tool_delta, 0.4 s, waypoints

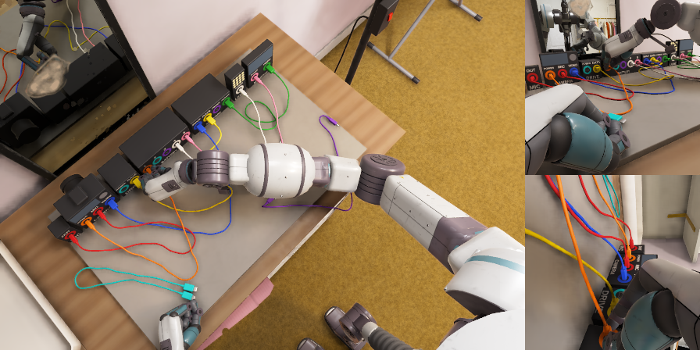R -318 1031 344, -54 62 57, -74 -2 -67, 0, tips 19 46 154, 24 74 157, 9 56 78. L -188 1101 -30, 29 82 49, 53 29 -80, 0, tips 46 -81 125, 28 -56 79, 8 -50 80. Base. Camera 1095, 0 95 31, 100 0 0

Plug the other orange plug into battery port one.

R502499465499501500509t501492499i499506497m500499506 L495503508500502499500t497502501i500500501m500501503 B500500500
